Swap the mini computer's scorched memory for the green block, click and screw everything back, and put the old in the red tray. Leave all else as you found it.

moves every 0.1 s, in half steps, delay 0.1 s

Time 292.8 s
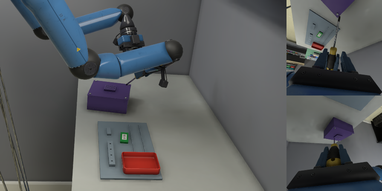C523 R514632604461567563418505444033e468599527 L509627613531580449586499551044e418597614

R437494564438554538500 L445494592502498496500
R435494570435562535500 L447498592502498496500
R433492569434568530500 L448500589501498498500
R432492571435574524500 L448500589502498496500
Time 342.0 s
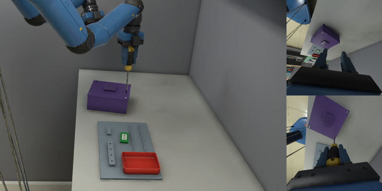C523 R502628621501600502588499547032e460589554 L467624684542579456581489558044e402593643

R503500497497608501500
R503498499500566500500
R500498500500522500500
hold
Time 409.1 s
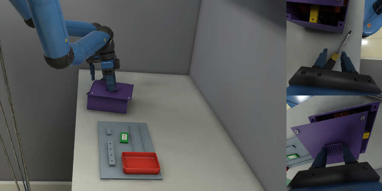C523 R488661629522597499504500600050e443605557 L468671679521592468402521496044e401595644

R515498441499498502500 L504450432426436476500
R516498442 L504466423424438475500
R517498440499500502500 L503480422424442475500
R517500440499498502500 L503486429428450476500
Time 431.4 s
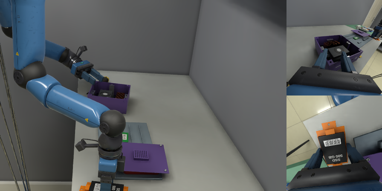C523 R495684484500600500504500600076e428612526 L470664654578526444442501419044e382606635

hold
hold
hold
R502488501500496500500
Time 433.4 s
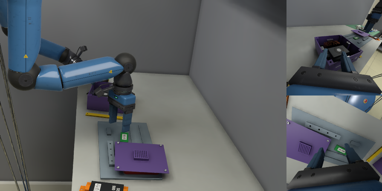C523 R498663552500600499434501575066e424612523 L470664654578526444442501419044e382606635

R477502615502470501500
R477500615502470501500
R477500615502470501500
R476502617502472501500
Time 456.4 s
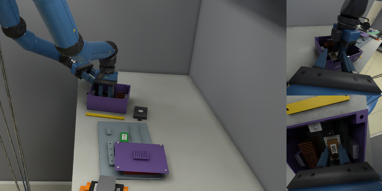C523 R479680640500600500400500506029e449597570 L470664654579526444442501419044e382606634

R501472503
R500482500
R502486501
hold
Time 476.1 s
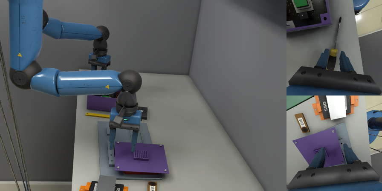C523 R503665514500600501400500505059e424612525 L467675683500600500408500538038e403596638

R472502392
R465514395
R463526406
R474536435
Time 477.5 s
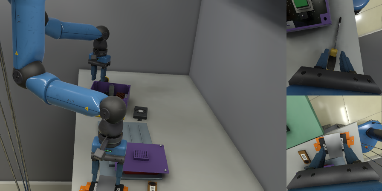C523 R494674484500600500400500505059e426612526 L467675683500600500408500538038e403596638

R500526500
R500528500
R500522500
R500512500
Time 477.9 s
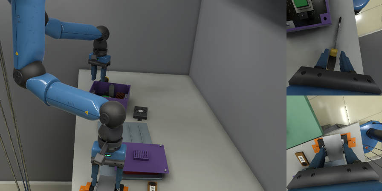C523 R494678484500600500400500505059e427612526 L467675683500600500408500538038e403596638

hold
hold
R500498500500500500460
R500498500500500500460
R501500498500500500460
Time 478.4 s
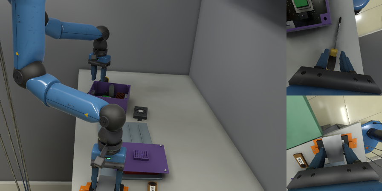C523 R494680484500600500400500505059e427612526 L467675683500600500408500538038e403596638

R500500500500500500460
R500500500500500500490
R500500500500500500490
R500500500500500500490
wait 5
R500474500
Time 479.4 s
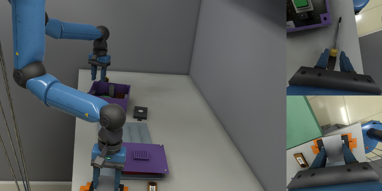C523 R494679484500600500400500505051e427612526 L467675683500600500408500538038e403596638

R500446500
R501428505
R506426518
R519450546
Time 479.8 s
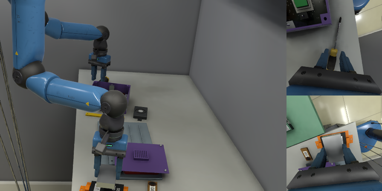C523 R495667485500600500400500505051e426612526 L467675683500600500408500538038e403596638

R530478574
R538492593
R539498603
R529502606
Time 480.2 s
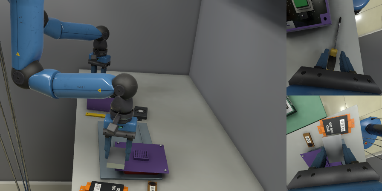C523 R501662502499600499400500505051e425612526 L467675683500600500408500538038e403596638

R516502610
R497500610
R483500609
R476500609
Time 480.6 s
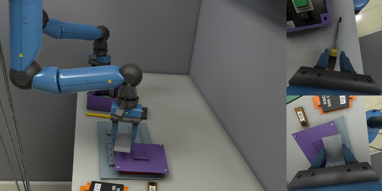C523 R503662525500600499400500504051e424612525 L467675683500600500408500538038e403596638

R475500611
R475502611503500499500
R478502610
R478500610
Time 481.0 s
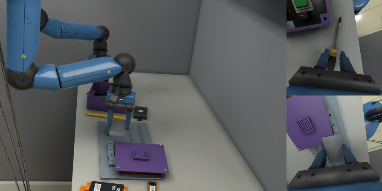C523 R498662550500600500400500504051e422612522 L467675683500600500408500538038e403596638

R478500610
R475502611
R475500611
R475500611
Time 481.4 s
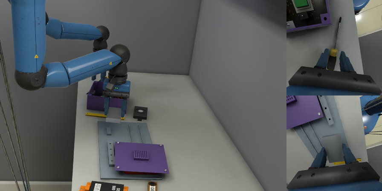C523 R492662574500600500400500504051e429612524 L467675683500600500408500538038e403596638

R478500610
R478500610
R477500612
R477500612
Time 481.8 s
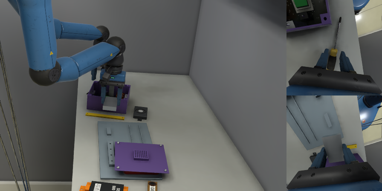C523 R487662598500600500400500504051e437611534 L467675683500600500408500538038e403596638

R476500609
R476500609
R478500610
R478502606
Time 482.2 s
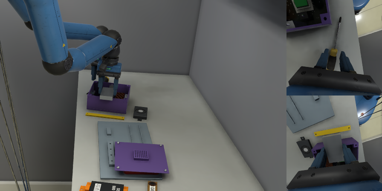C523 R482663622500600500400500504051e443607549 L467675683500600500408500538038e403596638

R479508593
R487526564
R494544534
R498548511
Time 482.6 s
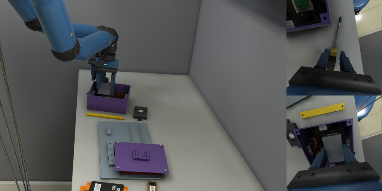C523 R478667639500600500400500504051e447600565 L467675683500600500408500538038e403596638

R499540502
R501522498
hold
R500500500
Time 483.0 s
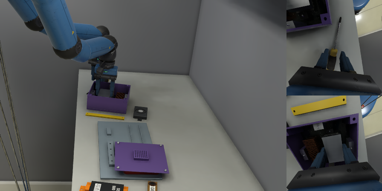C523 R478674640500600500400500505051e447599568 L467675683500600500408500538038e403596638

hold
hold
hold
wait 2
R501514498498502499500
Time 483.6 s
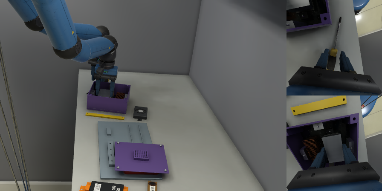C523 R478674640500600500400500504051e448599568 L467675683500600500408500538038e403596638

R504526498
R503526499
R502520501
R500512500
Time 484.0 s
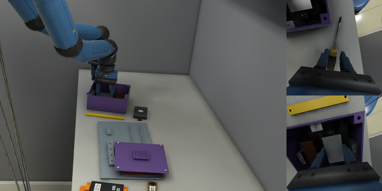C523 R479679640500600500400500505051e448598569 L467675683500600500408500538038e403596638

R499506497
hold
hold
R499514497
R499524497
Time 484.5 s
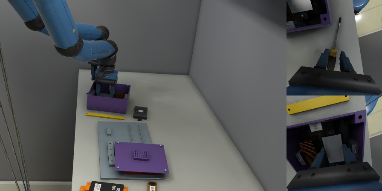C523 R479679640500600500400500505051e449597570 L467675683500600500408500538038e403596638

R499532497
R499538497
R499540497
R499536497
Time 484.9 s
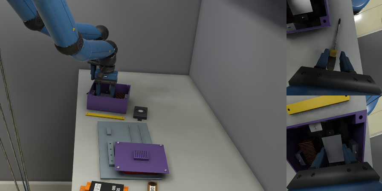C523 R479679640501600500400501505051e449596571 L466675682500600501408500538038e403596638

R499522497
R499506497
R499500497
R498496499
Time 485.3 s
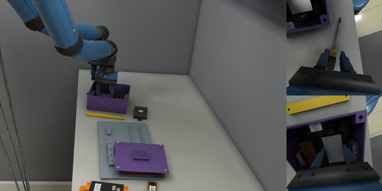C523 R479679640501600500400501505051e449598570 L466675683500600500408500538038e403597638

hold
hold
hold
hold
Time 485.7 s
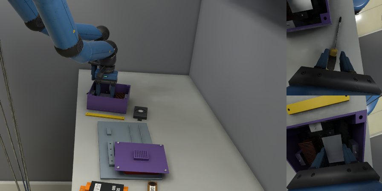C523 R479679640501600500400501505051e448598569 L467675683500600500408500538038e403597638

R498496499500500500510
R498496499500500500508
hold
hold
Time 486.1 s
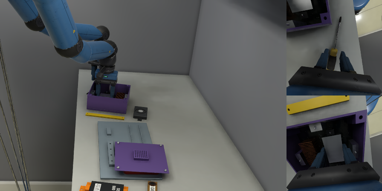C523 R479679640501600500400501505055e448598569 L467675683500600500408500538038e403597638

R499488497
R501464498
R503444499
R508432495
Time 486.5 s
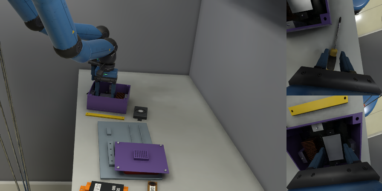C523 R479675640501600500400501505059e448599568 L467675683500600500408500538038e403596638

R526440488497500501507
R554464476
R576486467500500500500
R588496459
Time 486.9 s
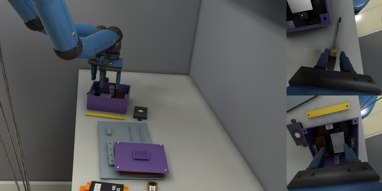C523 R485663637501600499400501505059e450599566 L466675683500600500408500538038e403596638

R593498458
R596500457
R590502459
R581506462
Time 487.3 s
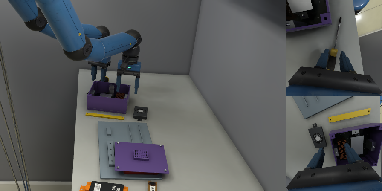C523 R505663628500600500400500505066e458598564 L467675683500600500408500538038e403596638

R560524471
R535550484
R516564493
R504556498
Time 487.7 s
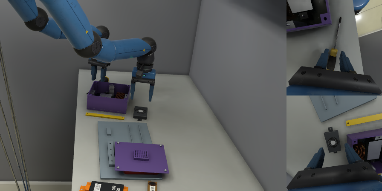C523 R519669622500600500400500505066e466594564 L467675683500600500408500538038e403596638

R498536499
R497516501
hold
hold
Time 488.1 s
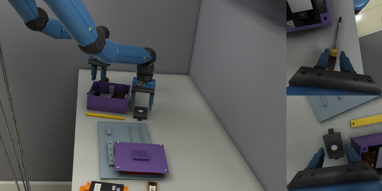C523 R519678621500600500400500505066e468592566 L467675683500600500408500538038e403596638

hold
hold
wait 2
R500514500
R502526501502498501500
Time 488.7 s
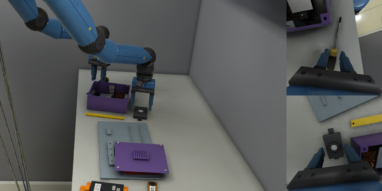C523 R519678622501600500400501505066e468592566 L467675683500600500408500538038e403596638

R503528502
R502522501
R500512500
hold
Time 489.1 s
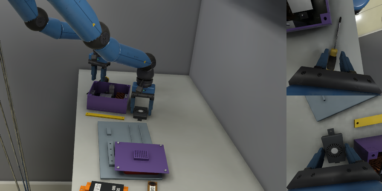C523 R520684622500600500400500504066e471588570 L467675683500600500408500538038e403596638

hold
R500498500500500500460
R500500500500500500460
R500500500500500500460
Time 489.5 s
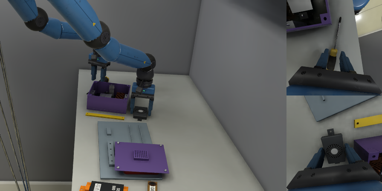C523 R520684622500600500400500504066e471587570 L467675683500600500408500538038e403596638

R500500500500500500460
R500498500500500500490
R498498499500500500490
R498500499500500500490
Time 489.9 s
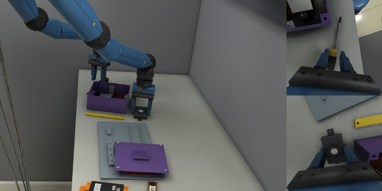C523 R520684622500600500400500504057e472587570 L467675683500600500408500538038e403596638

hold
hold
hold
hold
R500474500
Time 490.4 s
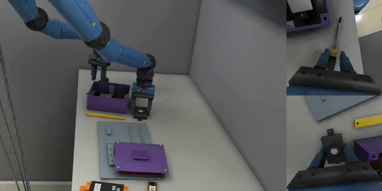C523 R520684622500600500400500504057e471588570 L467675683500600500408500538038e403596638

R500444500
R498420499
R496408500
R488422504
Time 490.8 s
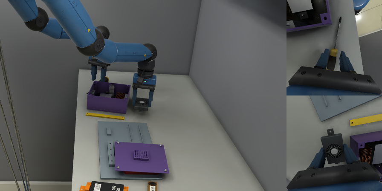C523 R520671622500600501400500504057e467593565 L467675683500600500408500538038e403596638

R475446511
R449474523
R424492536
R407500542
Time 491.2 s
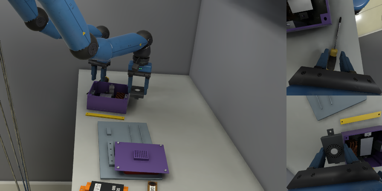C523 R511661625500600500400500504057e462596563 L467675683500600500408500538038e403596638

R401498543500502500500
R401500543
R404500543
R418506535499500502500
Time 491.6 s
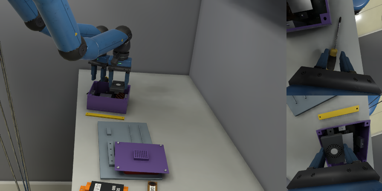C523 R490661635501600500400501505057e452599565 L467675683500600500408500538038e403596638

R440514527
R467528515
R490542505
R500544500
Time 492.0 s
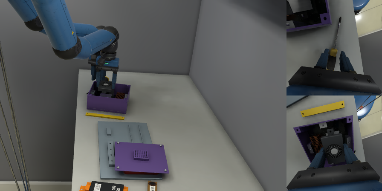C523 R479666640500600499400500505057e448599567 L467675683500600500408500538038e403596638

R501538498
R501522498
hold
hold
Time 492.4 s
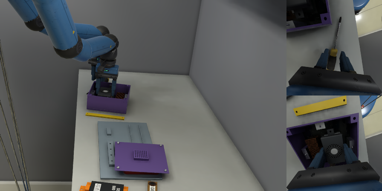C523 R479673640500600500400500505057e448598568 L467675683500600500408500538038e403596638

R498498499
hold
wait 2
R498508499
R498516499
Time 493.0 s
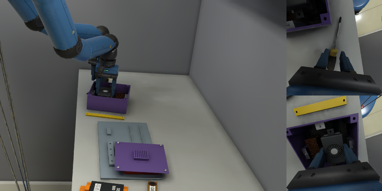C523 R479672640500600500400500505057e448599568 L467675683500600500408500538038e403596638

R500518500
R500514500
R500508500
R498506499500500500500
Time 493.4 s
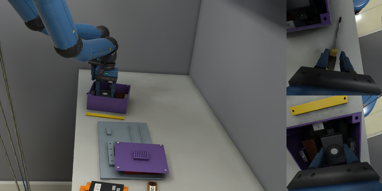C523 R479676640500600500400500505057e448598569 L467675683500600500408500538038e403596638

hold
hold
R498516499
R498526499
R499534497
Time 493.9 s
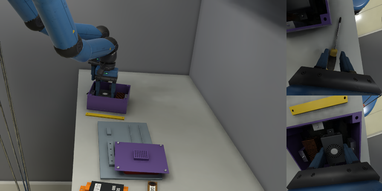C523 R479676640500600500400500505057e448598569 L467675682500600500408500538038e403596638

R498540499
R499542497
R499540497
R499524497
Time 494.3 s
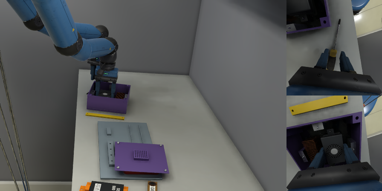C523 R479676640500600500400500505057e449597570 L466675682500600501408500538038e403596638

R498506499
R498500499
R498498499
R498496499
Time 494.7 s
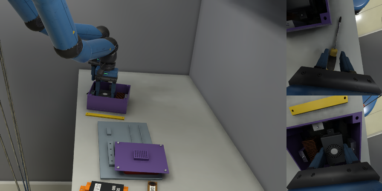C523 R479676640500600500400500505057e448599568 L467676683500600500408500538038e403597638

hold
hold
hold
R498496499500500500510
R498496499500500500509
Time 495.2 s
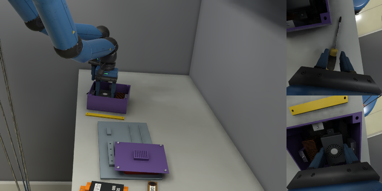C523 R479676640500600500400500505057e448598568 L467675683500600500408500538038e403597638

hold
hold
hold
hold
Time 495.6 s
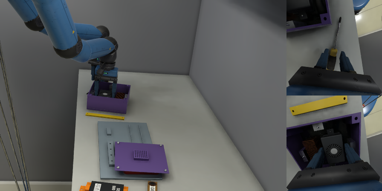C523 R479675640500600500400500505066e448598568 L467675683500600500408500538038e403596638

R500486500
R501462498
R503450483
R507456457
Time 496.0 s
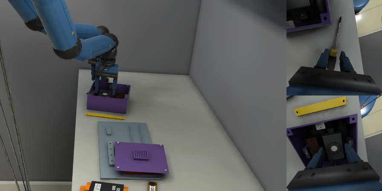C523 R479670640500600500400500505066e448599567 L467675683500600500408500538038e403596638

R515472429500506500500
R521490403500512500500
R524500391500520500500
R524502386497530501500
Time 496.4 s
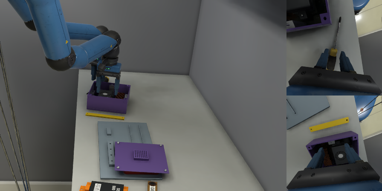C523 R483665623500600501401500512066e445605554 L467675683500600500408500538038e403596638

R524500386497534501500
R523500388500536500500
R522502390500536500522
R522502390498536499500
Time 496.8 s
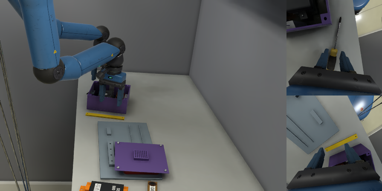C523 R488665598500600501407499537066e439610537 L467675683500600500408500538038e403596638

R523500388498536499500
R523500388498534499500
R523502388498534499500
R523502388497536501500
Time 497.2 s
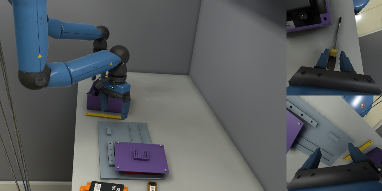C523 R493665574500600501420500560088e431612526 L467675683500600500408500538038e403596638

R523500388497536501500
R525500389498536499500
R525500389498536499500
R523500388498534499500
